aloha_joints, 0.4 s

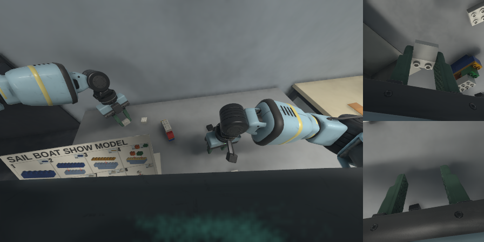R joints 82 43 -83 128 69 -93 -110, 343 -156 117, 0 0 -100, -22 98 0, 50. L joints 114 45 -116 90 110 -69 84, 489 253 136, -16 -18 -97, 72 -69 1, 31. Torso joints 472. Base. Head -2 54. Camera 142 -3 602, 59 -2 -81, -4 -100 0
[1.992, 0.777, -2.022, 1.574, 1.914, -1.206, 1.472, 0.28, 1.436, 0.753, -1.453, 2.230, 1.201, -1.615, -1.913, 0.45, 0.472, 0.000, 0.000, 0.000, -0.036, 0.942]

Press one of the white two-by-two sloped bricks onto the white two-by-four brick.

[1.953, 0.473, -1.969, 1.434, 1.947, -1.249, 1.400, 0.00, 1.310, 1.045, -1.508, 2.402, 1.066, -1.495, -1.925, 0.45, 0.472, 0.000, 0.000, 0.000, -0.034, 0.942]
